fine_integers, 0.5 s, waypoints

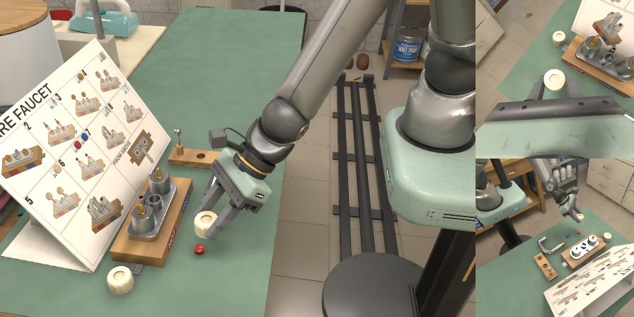R 475 345 101, 53 39 -75, 60 -80 0, 40. Camera 334 832 644, 14 -77 -62, -99 -17 -1
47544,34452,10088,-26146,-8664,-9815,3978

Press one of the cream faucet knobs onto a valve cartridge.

58234,32401,13315,-26296,-8284,-9853,2979
